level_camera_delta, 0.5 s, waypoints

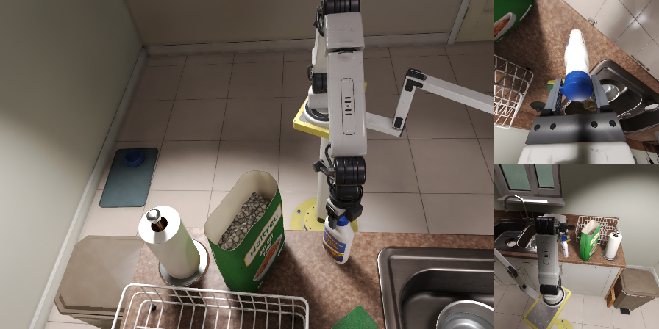R 129 797 425, 0 100 0, 82 0 58, 43. Camera 1907, -9 80 60, 99 11 0

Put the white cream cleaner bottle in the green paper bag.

R500482500500500500490
